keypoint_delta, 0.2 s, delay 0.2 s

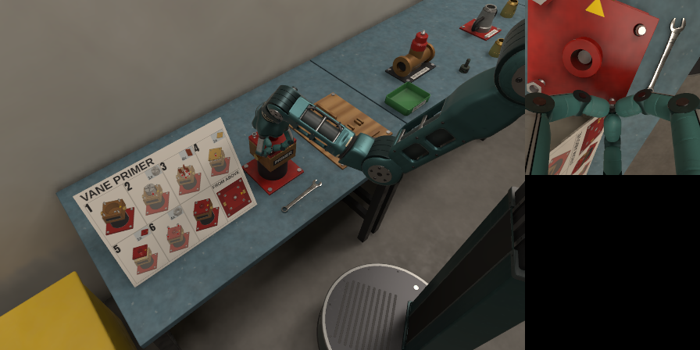R 9 795 720, 0 100 0, 45 0 -89, 8, tips 0 -13 136, 11 6 136, -10 6 136. Base. Camera 950, -2 78 62, 100 2 0

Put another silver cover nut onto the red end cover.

R500504500498500504502500496t500497500i503502500m497502500 B500500500
